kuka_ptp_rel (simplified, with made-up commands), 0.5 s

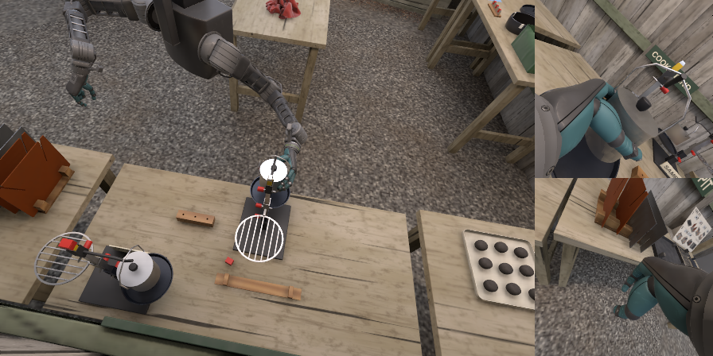R joints 84 63 -91 129 -125 79 -115, 463 -217 167, -12 -11 -99, 99 5 -12, 19, tips 15 23 124, 15 70 126, 6 43 74, -10 40 66. L joints -43 7 74 117 101 -38 28, 223 667 212, 95 -23 -19, -24 -97 -1, 95, tips 15 12 122, 21 -101 125, 4 -95 126, -13 -96 122. Torso joints 241. Base. Camera 686 970 1063, -44 -31 -84, -66 75 7

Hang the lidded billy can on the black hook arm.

R: GRIP(18.9)
L: PTP_REL {A1 1.76, A2 -0.64, A3 -1.05, A4 -1.95, A5 0.75, A6 -0.44, A7 -3.40}
L: GRIP(79.9)
